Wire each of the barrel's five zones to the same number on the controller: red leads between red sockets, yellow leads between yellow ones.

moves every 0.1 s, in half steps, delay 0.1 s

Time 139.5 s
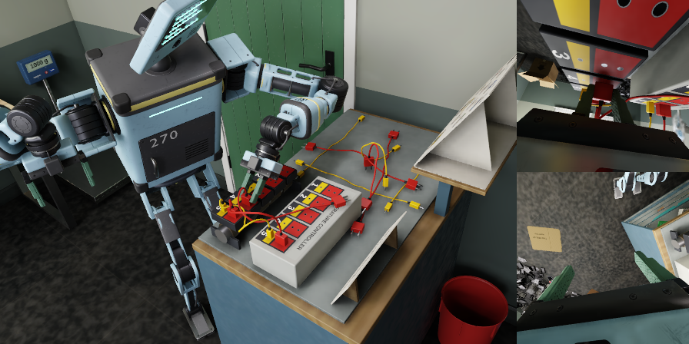C537 R366660455500600500585500552110e299640467 L469705487454570446576500435031e542675577

hold
L501498502502500499511
hold
hold
hold
L507492506
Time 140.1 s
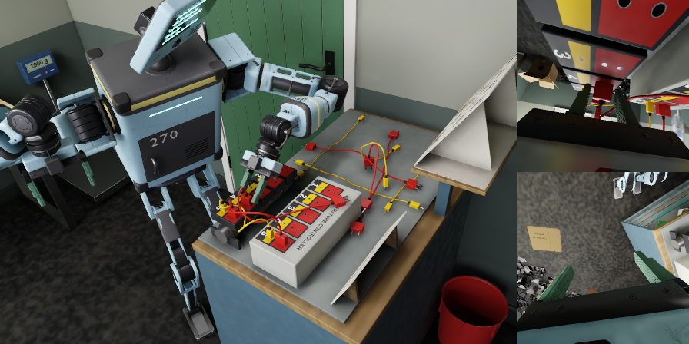C537 R366660455500600500585500552110e299640467 L470705488454571447576500435042e542674577

L516476517
L523458527503502497500
L526448530511506491500
L524438527521510482500
L523430523529514472500
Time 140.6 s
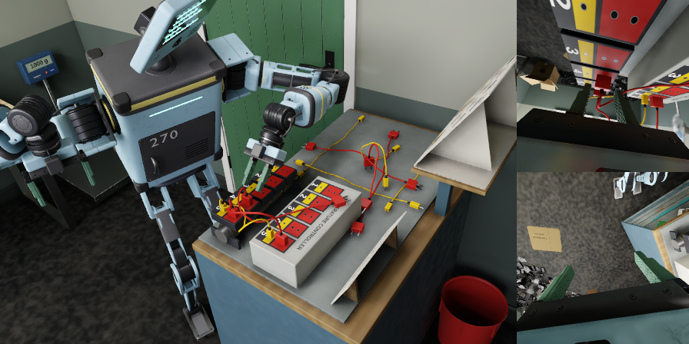C537 R366659455500600500585500552110e299640467 L474696493456574450575500434042e544668581

L529432516535518465506
L541444509537520460500
L558464497536520456500
L572484486537520454500e473442431
L582500478536520452500e469438437
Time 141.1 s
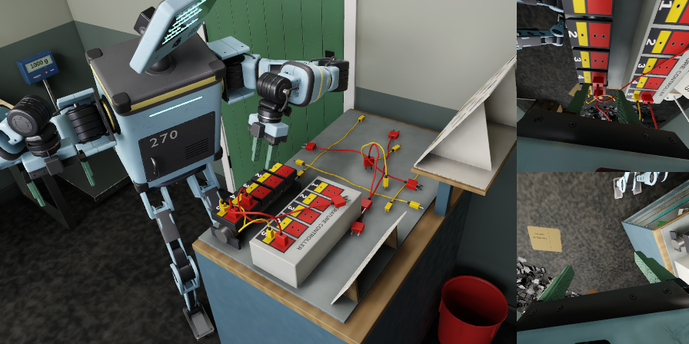C537 R366660455499600500585500552110e299640467 L487680496482597486561500421048e540648560

L588512471533518451500e466430447
L591518468529518451500e462424453
L592518467527520451500e460430456
L593518469526520450500e454438454
L595518468523520447500e449440452
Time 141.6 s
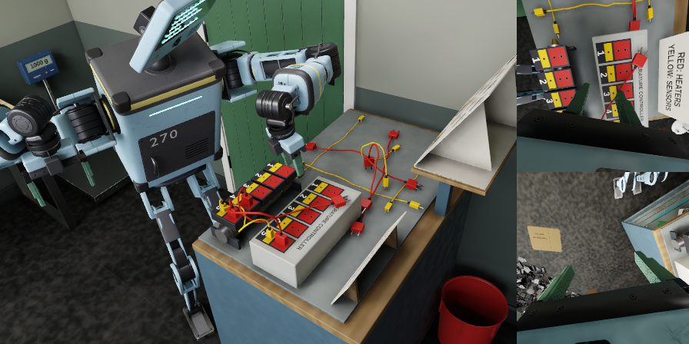C537 R366660455499600500585500552110e299639467 L508683489522597512547501412048e532633550

L591518468519518448500e448456455
L581520470517516454500e460486456
L564530477514514461500
L546536485508510473500
L525538492504506485500
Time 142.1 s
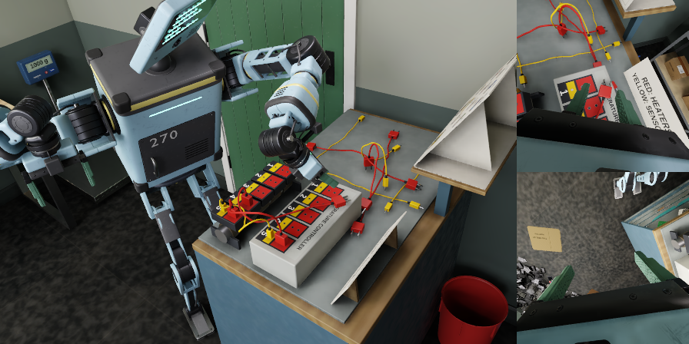C537 R366660455499600501585500552110e299640467 L530689482562575522533501406048e521626539

L509538496
L501528497499502498500
hold
L500504500
hold
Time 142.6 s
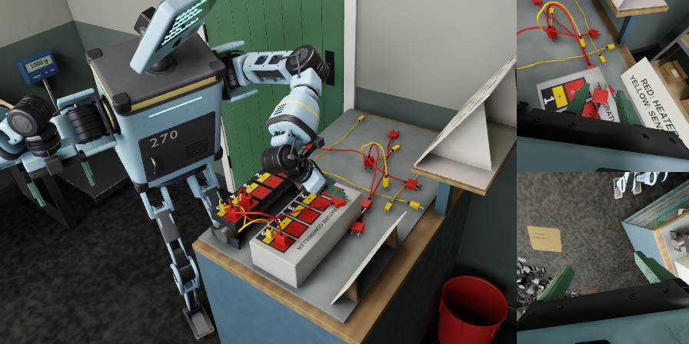C537 R366660455500600500585500552110e299640467 L533696480568570522530500405048e520630536

hold
hold
L500514500
L502530499501498502500
L502538499
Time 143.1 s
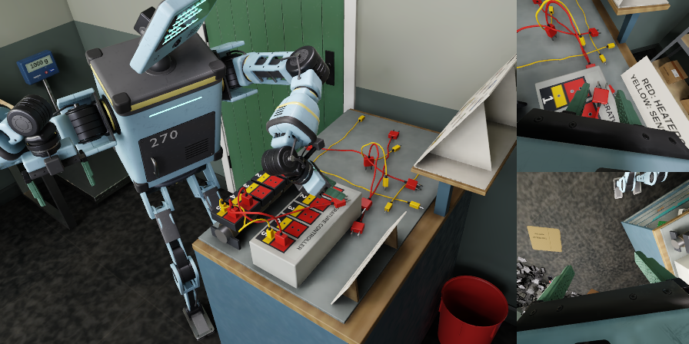C537 R366660455500600500585500552110e299640467 L533700480567571522531500405048e520632535

L502534499498500501500
L500528500
L500520500
L500512500e497500497
hold
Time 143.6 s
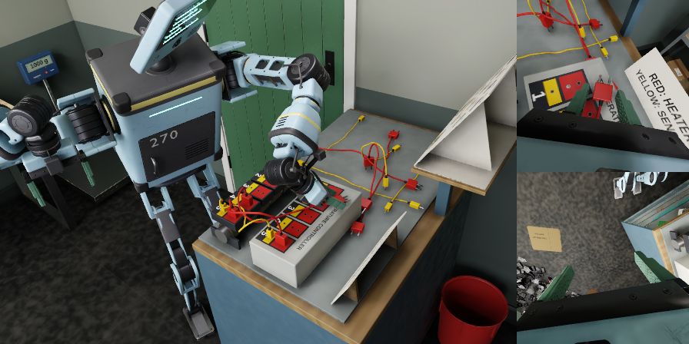C537 R366660455500600500585500552110e299640467 L534707480567571522531500405048e520636534

hold
hold
L500500500500500500470
hold
hold
hold
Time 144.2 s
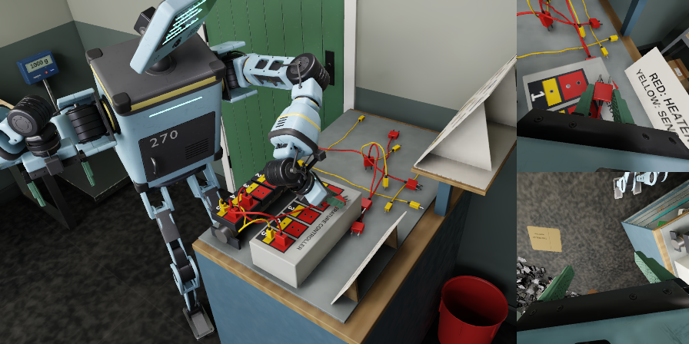C537 R366660455500600500585500552110e299640467 L534707480567571522531500405031e520636534

hold
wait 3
L498478501500498504500
L495458498498496510500
L491450493493492520500
L487452490489488531500
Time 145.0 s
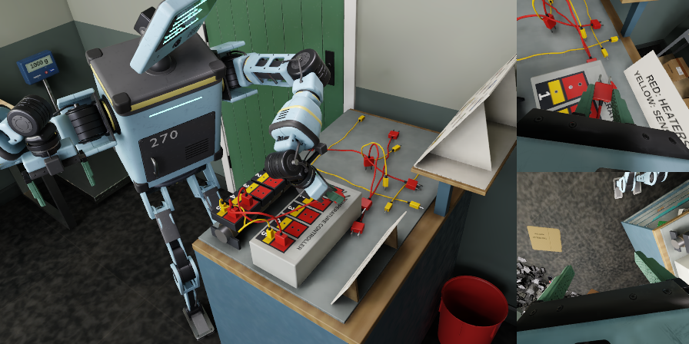C537 R366660455500600500585500552110e299640467 L532699479560577522534500406031e522632537

L482456488484484539500
L477460486480482545500
L472468481477482547500e523498527
L469476478475482548500e522502525
L464484476474480546500e523510529
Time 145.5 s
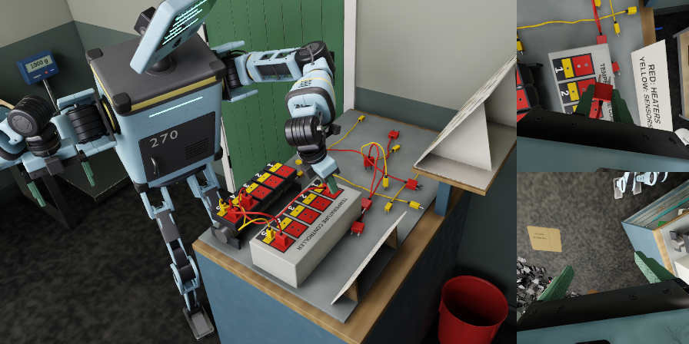C537 R366660455500600501585500552110e299640467 L526690476525596513547500412031e526630543

L461488475471480545500e526516530
L460494473471482543500
L460496473469482544500
L458498472468482542500
L458500472465482541500
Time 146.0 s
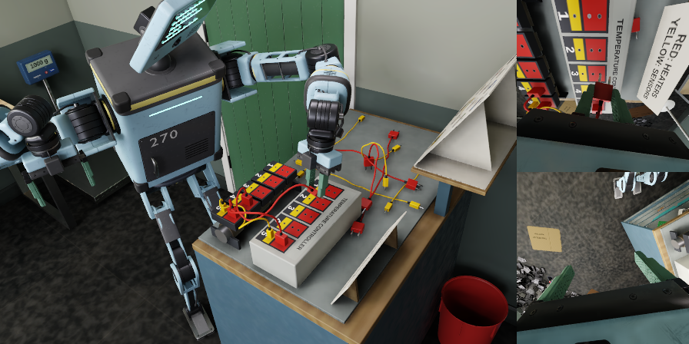C537 R366660455500600501585500552110e299640467 L514687468479596483564500423031e535638553

L456502473465482539500e528536545
L458504472464482537500
L461508475468484531500
L468516481472486525500
L479526487481492517500
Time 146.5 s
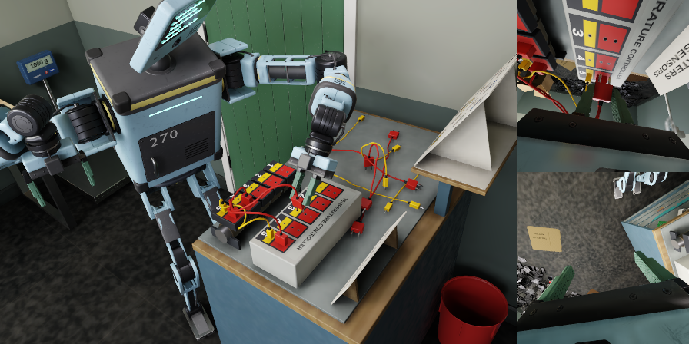C537 R366660455500600500585500552110e299640467 L504689461457575450576500435031e541649564

L488534492489496509500
L494536496495498504500
L497534499
L500520500500500500500
hold
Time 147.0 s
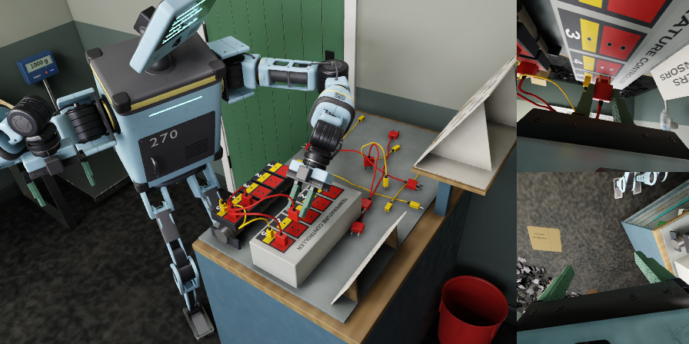C537 R366660455500600500585500552110e299640467 L502697459455571445577500437031e542655565

hold
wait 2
L499512498
L498522496e498504496
L499526498498500501500e499506498
L500520500
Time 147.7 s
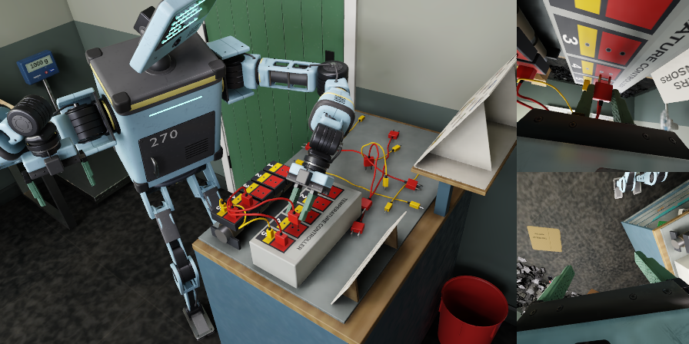C537 R366660455500600500585500552110e299640467 L502700459455571446577500436031e541656564

L500512500
L500504500
hold
hold
L500516500
L500526500502500499500
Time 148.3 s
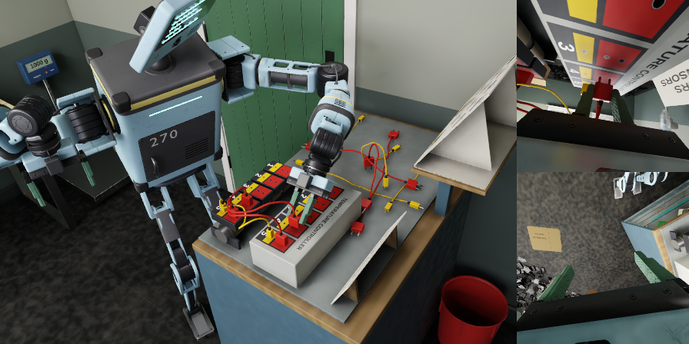C537 R366660455500600500585500552110e299639467 L502702459455570444577500437031e541657565

L499532498504500498500
L497530497
L496534495
L495540493506500498500
hold
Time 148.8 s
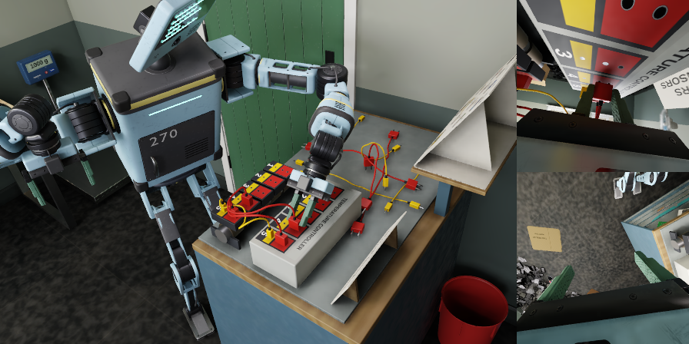C537 R366659455500600500585500553110e299639467 L502704459455570444578500437031e541658564

hold
hold
hold
L497514497501502497500
L500502500
L500498500500502500500
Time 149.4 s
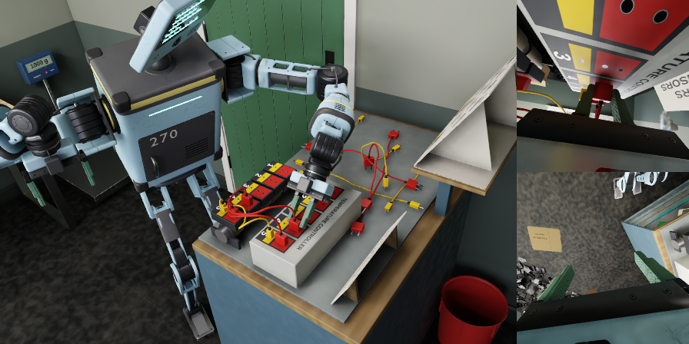C537 R366660455499600501585500552110e299640467 L502705459455570445577500437031e541659564

L500498500500500500500
hold
hold
hold
L500498500500500500511
hold
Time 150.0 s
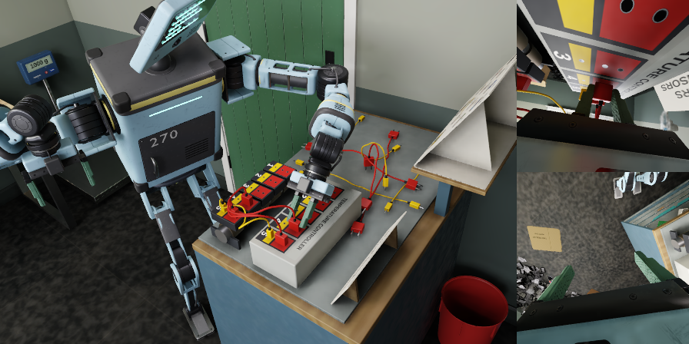C537 R366659455500600500585500552110e299639467 L502705459455570445577500437031e541659564

hold
hold
L506494508
L515478520
L523460527500494500500e513472529
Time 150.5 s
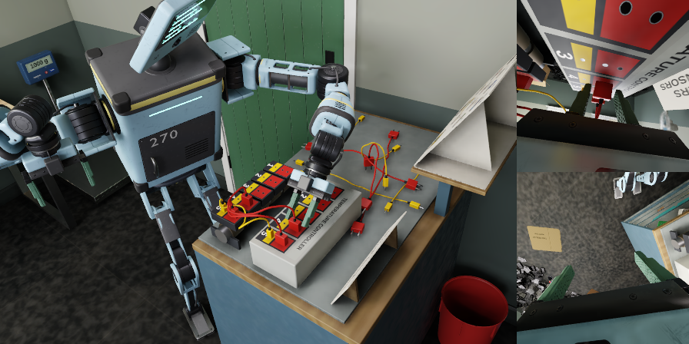C537 R366660455500600500585500552110e299639467 L504703461455570445578500437042e542658567

L523450529502482499500
L522446525506466498500
L518442521507454497500e505434533
L518444521507446497500e500432526
L523448523508440499500e497446519
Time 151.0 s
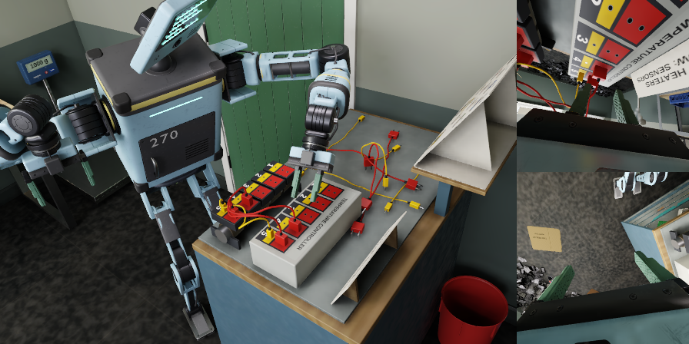C537 R366659455500600500585500552110e299640467 L509688468477574437594500466042e544643576

L528452525509436501485e496452515
L537462530510432502500
L548470536511426504500
L558486543511422504500
Re502500499 L563490545511422504500e493476499
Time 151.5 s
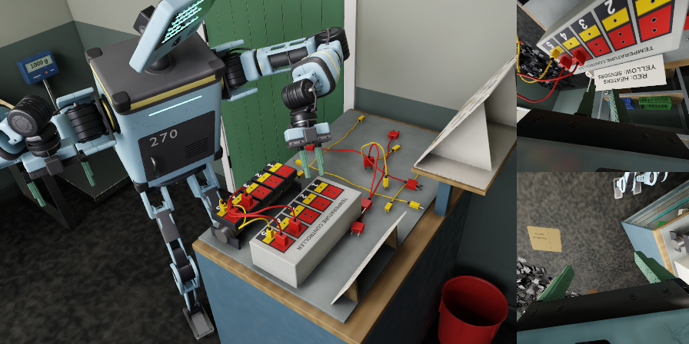C537 R366660455500600501585500552110e299639467 L521678477518580442595502532027e543633579

L565496546509424507500e495480498
L568498547508426509500e494482496
L569502549508424509500
L568500547506426508500
L568506547504426509500
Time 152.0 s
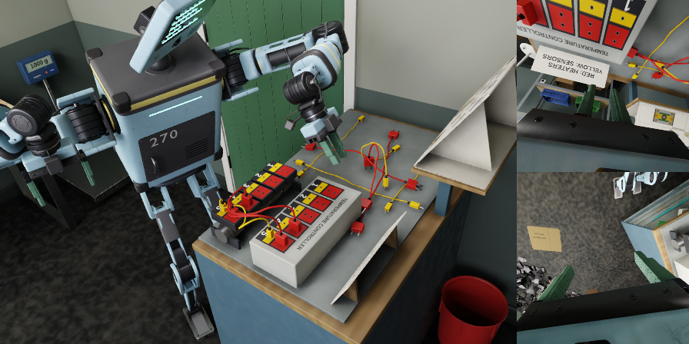C537 R366659455500600500585500552110e299639467 L538677489542585469556503583027e542629578

L567506545502424510500
L566512543500424511500e499502492
L563518540500426511500e499502492
L557522536498432510500e501508491
L549526529497440508500e502512490
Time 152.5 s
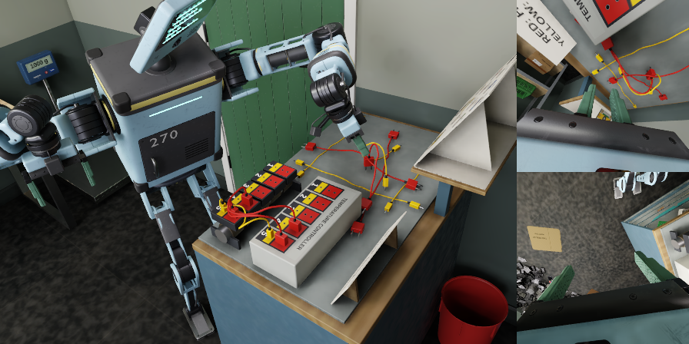C537 R366660455500600500585500552110e299640467 L556681501543590502487504599027e542630576

L539524520498454505500
L527520512498468505500
L520520511499474503500
L519518509498474501500
L524530511497468503500
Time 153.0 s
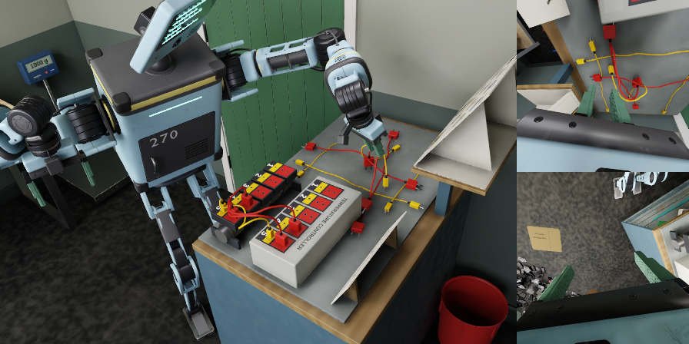C537 R366660455500600500585500552110e299640467 L565687506536592516451504587027e542633574

L532542514495460504500
L535552515495462504500
L530558513496472502500
L520560511498484501500e503522497
L514560507498494501500e502518499
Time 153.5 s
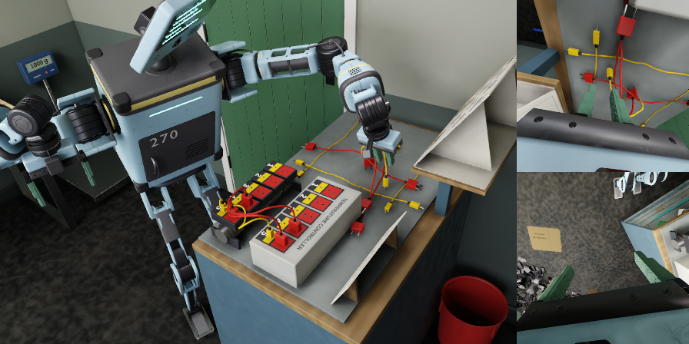C537 R366660455500600500585500552110e299640467 L573702510526594522426505567027e543641572

L509554505
L506542504500500500500
L503526503
hold
hold
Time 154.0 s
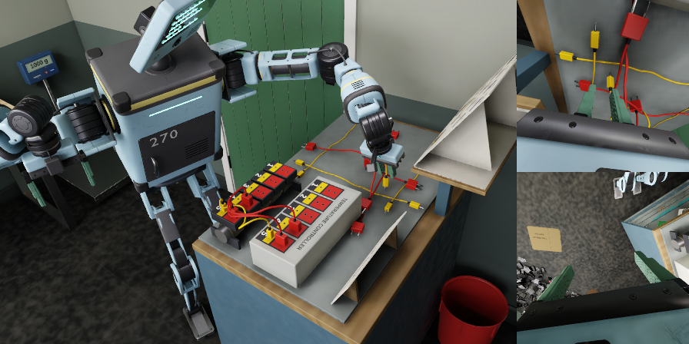C537 R366660455499600500585500552110e299639467 L575711511526594522425505566027e543645572

hold
hold
L499516498
L498534496499500498500
L498542496
L498542496
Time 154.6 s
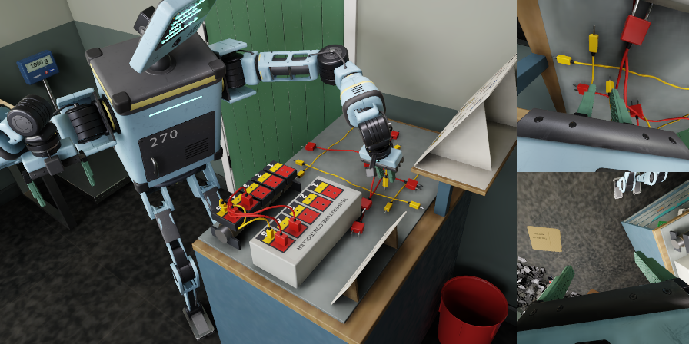C537 R366660455500600500585500552110e299639467 L574717510527594522425506566027e543647571

L498540496497498499500
L497536499497496499500
L494522507498488501500
L490512513497480503500e502498504
L492504517498476505500
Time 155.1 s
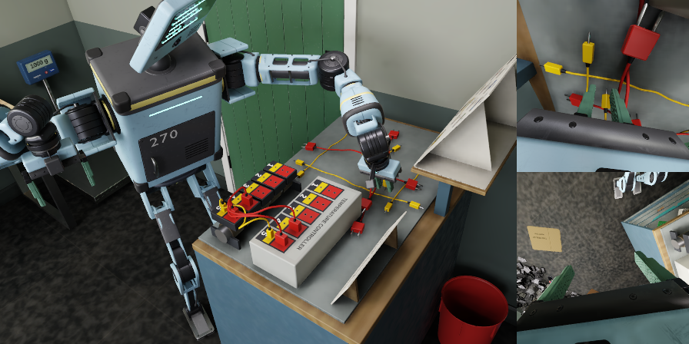C537 R366660455500600500585500552110e299640467 L573725511524594523420506559027e543651571

L495502519497474503500
L504500520497476503500
L511500519499478503500
L512500517498478501500
L512502517498480501500
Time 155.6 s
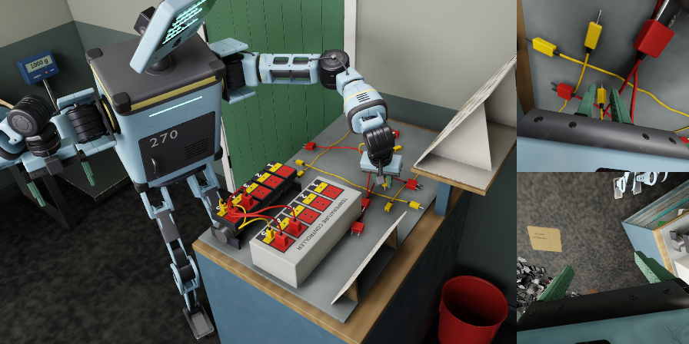C537 R366660455500600500585500552110e299640467 L574725516517595525409505541027e544651573

L510500513500486500500
L508500508500490500500
hold
hold
hold
